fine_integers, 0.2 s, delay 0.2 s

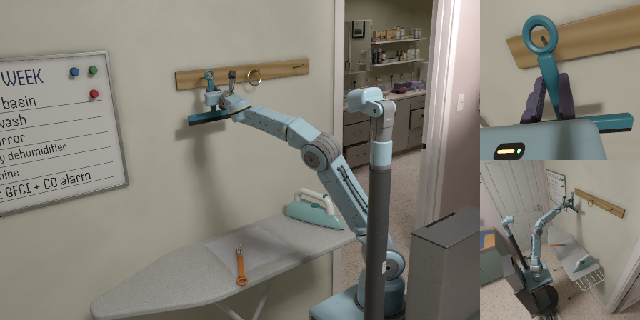R 669 241 1519, 96 0 29, 0 -100 0, 21. Camera -638 924 1688, 82 -49 -30, -53 -85 -7
66859,24067,151892,-18671,-62,-25241,2084

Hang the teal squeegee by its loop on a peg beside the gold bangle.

70161,24279,151124,-18665,-79,-25244,0
